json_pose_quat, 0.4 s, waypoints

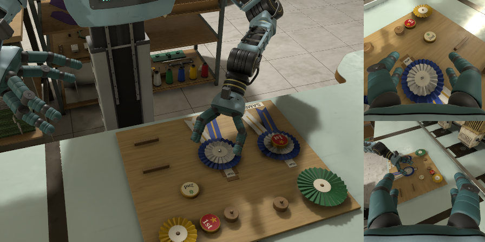R 521 -210 1150, 30 80 -52, 91 -40 -8, 112, tips 19 -66 131, 19 66 131, -19 66 131, -19 -66 131. L 492 116 892, 55 -54 -63, -71 -71 -1, 95, tips 19 55 131, 19 -56 132, -19 -56 131, -19 56 131. Base. Camera 1043 -186 1510, -70 27 -66, 35 94 0
{"right": {"position": [0.521, -0.210, 1.150], "rotation": [0.299, -0.739, -0.461, -0.390], "gripper": 0.112, "thumb": [0.019, -0.066, 0.131], "index": [0.019, 0.066, 0.131], "middle": [-0.019, 0.066, 0.131], "ring": [-0.019, -0.066, 0.131]}, "left": {"position": [0.492, 0.116, 0.892], "rotation": [0.160, 0.834, -0.347, 0.397], "gripper": 0.095, "thumb": [0.019, 0.055, 0.131], "index": [0.019, -0.056, 0.132], "middle": [-0.019, -0.056, 0.131], "ring": [-0.019, 0.056, 0.131]}, "base": [0.000, 0.000, 0.000]}

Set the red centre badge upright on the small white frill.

{"right": {"position": [0.521, -0.211, 1.150], "rotation": [0.298, -0.739, -0.461, -0.390]}, "left": {"position": [0.544, -0.002, 0.902], "rotation": [0.149, 0.847, -0.368, 0.354], "gripper": 0.063, "thumb": [0.019, 0.040, 0.131], "index": [0.019, -0.039, 0.131], "middle": [-0.019, -0.039, 0.131], "ring": [-0.019, 0.039, 0.131]}}
